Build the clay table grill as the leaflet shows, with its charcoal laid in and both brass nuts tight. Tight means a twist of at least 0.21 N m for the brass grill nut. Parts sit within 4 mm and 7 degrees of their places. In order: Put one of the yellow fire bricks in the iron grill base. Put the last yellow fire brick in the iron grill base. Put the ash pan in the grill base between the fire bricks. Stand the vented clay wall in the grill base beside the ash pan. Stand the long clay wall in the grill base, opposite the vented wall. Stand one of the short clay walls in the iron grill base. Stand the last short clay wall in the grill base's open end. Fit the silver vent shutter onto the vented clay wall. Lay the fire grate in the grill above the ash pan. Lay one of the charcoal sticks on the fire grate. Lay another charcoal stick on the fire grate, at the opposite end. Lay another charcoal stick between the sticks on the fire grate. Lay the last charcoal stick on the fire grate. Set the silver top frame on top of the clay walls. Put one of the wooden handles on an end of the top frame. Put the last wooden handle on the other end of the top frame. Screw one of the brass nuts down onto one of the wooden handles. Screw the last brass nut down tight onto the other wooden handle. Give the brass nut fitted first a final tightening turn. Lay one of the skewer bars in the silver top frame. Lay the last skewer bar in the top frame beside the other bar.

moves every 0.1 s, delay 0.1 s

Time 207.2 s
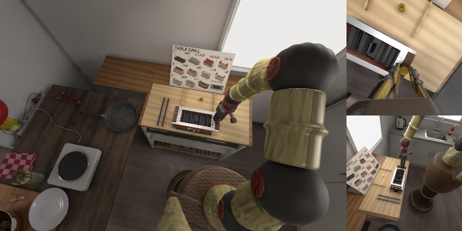C566 R570727343500600499599500512025e563563298

R500498498500562500500
R500498498500562500500
R500498498500561500500
R500498498500561500500
R500498498499562500500
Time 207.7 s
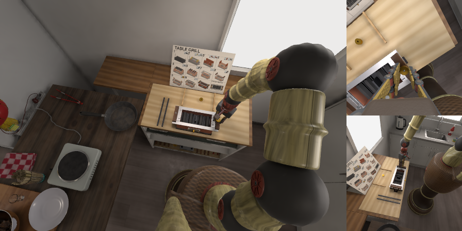C566 R570727343500600499555499417025e563563299

R500497498499562500500
R500497498499561499500
R500497498500561499500
R500497498500561499500
R500497498500562500500
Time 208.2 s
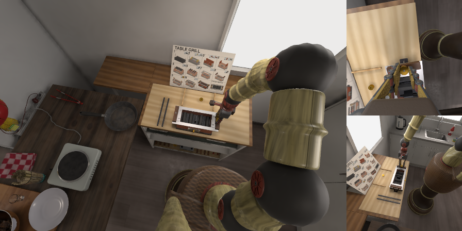C566 R570727343500600498450498413025e563563298

R500497498500562500500
R500497498500561500500
R500497498500557500510
R500497498500537500500
R500497498499515500500
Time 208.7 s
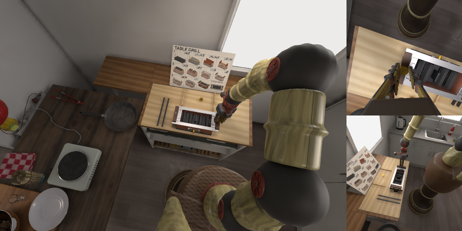C566 R570727343499600498400499493025e563563298

hold
hold
hold
R501498500
R501492499
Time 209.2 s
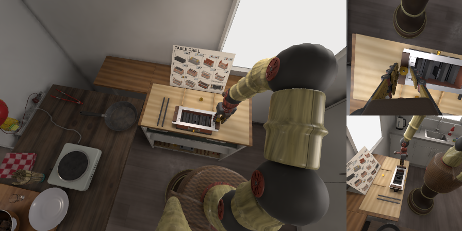C566 R570726343499600497400499495035e563563299

R501485499501499500506
R499481502501494500500
R498482506500486500500
R495487514500474500500
R493493521500464500500
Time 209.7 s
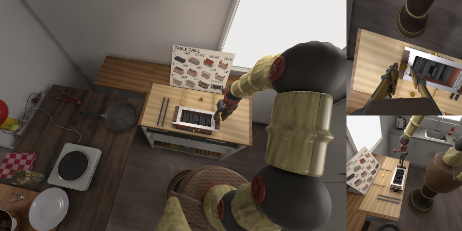C566 R569719347500600498403499475041e562559297

R492499526500457500500
R491503527500453500500
R491506526500452500500
R491508526501452500500
R491509526501452501500
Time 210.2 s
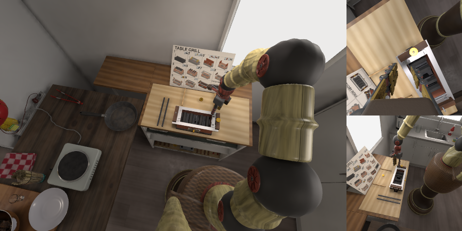C566 R564721360501600498453499412041e558565304

R491511526501452501500
R491511527501452500500
R491512526501452500500
R491513526501452500500
R491514526501453501500
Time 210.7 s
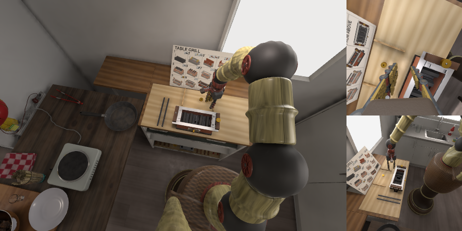C566 R559729375501600499537498407041e556575313

R491514526501453501500
R491515526501453500500
R491516525501454500500
R492516524501455500500
R493514522501460500500
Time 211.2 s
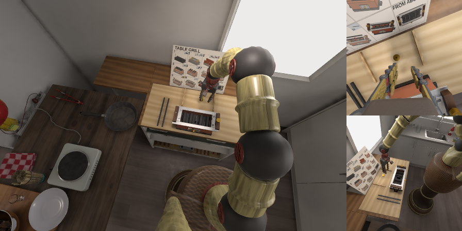C566 R554738389501600499594499466041e553587322

R494513518501467500500
R495511513501475500500
R497508508501483500500
R499506503501491500500
R500504500
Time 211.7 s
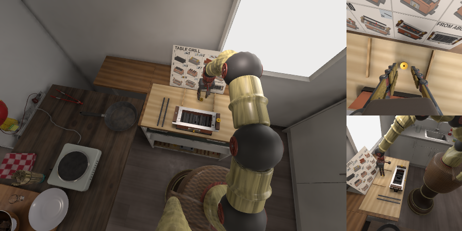C566 R552744395501600499600499506041e552595326

R501502499
hold
hold
R500499498
hold
hold
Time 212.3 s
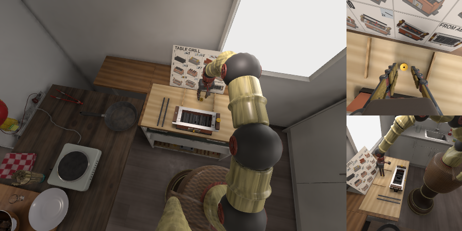C566 R552745395501600500600499506041e552596326

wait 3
R501503499500499500500
R500508499
R500514499500499501500
R500516499
R501513499
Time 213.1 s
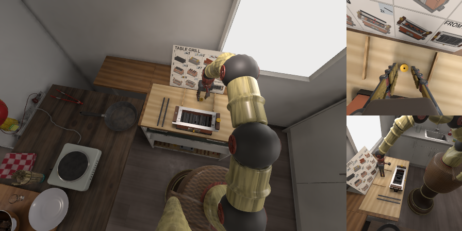C566 R552750396500600500600500507041e552600328

R501507498500500500460
R501501499
hold
hold
R500498499
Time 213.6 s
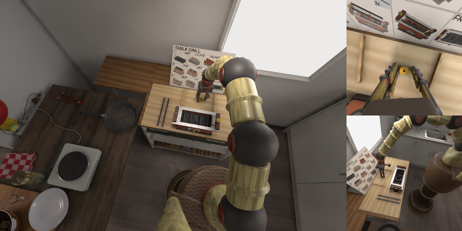C566 R552753395500600499600500507037e552602328

hold
hold
hold
R500497499
R500491498500499500500
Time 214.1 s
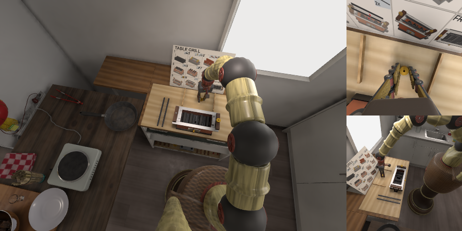C566 R552753395500600499600500507025e552602328

R499483497500497500500
R495471494500490500500
R490464490500481500500
R485462486500471500500
R481465482500463500500
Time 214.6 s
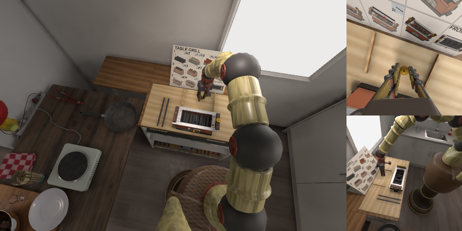C566 R549742393500600500596500527025e550590323

R478470481500458500500
R477475480499456500500
R477479479499455500500
R477481479500455500500
R476483478500454500500
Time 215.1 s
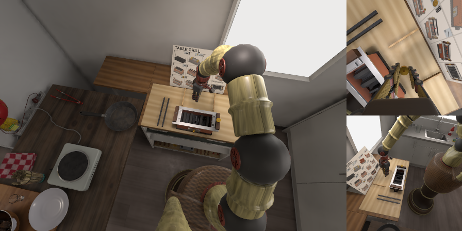C566 R537729383500600500550500586025e543577315

R476485478499454500500
R476487478499453500500
R476488478500453500500
R476489478500454500500
R476489478500454500500
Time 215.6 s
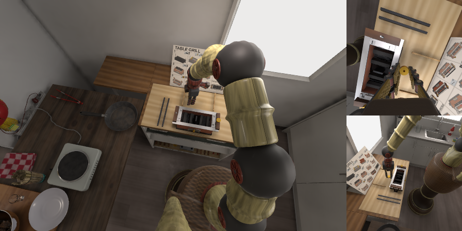C566 R524722371500600500461500592025e536569308

R476491478499453501500
R476492477499453501500
R476493478499454500500
R477494479500455500500
R479496481500460501500
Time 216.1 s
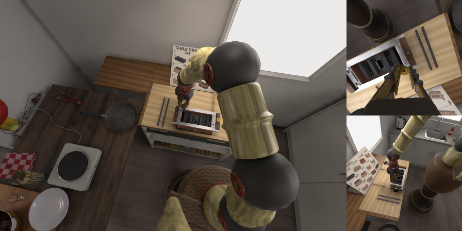C566 R512719362501600499409501540025e529565302

R483498484500467501500
R488499488500475501500
R492501491500483500500
R496502495500491500500
R499503497
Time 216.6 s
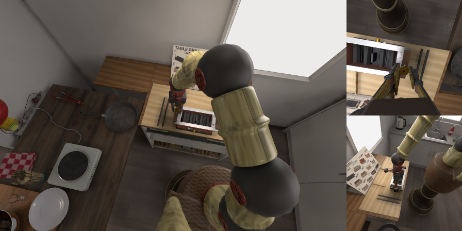C566 R505719356500600499400500493025e526564300

R501502498
hold
hold
hold
hold
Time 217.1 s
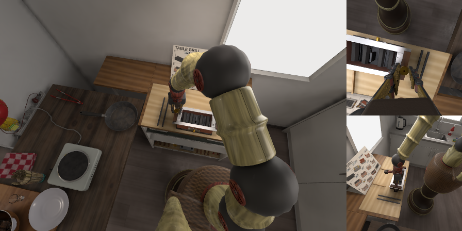C566 R505720355500600499400500492025e526565300

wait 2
R501499499
R501500498
R501501498
R500502498
R500503499
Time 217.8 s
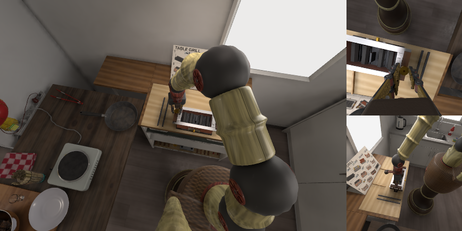C566 R505722355500600499400500492025e526566300

R501504499
R501503499
R501501499
hold
hold
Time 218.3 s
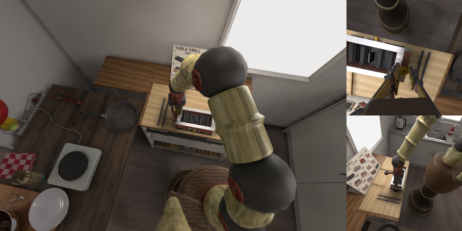C566 R505724355500600499400500492025e526567301

R500498498
hold
R500500499
R501502499
R501504499
R501504499
R501502498500514500500
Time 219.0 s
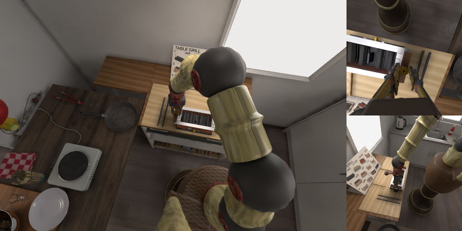C566 R505726355500600499400500492025e525568302

R501501498500537500500
R501501498500555500500
R501501498500561500500
R501501498500562500500
R502501498500562500500
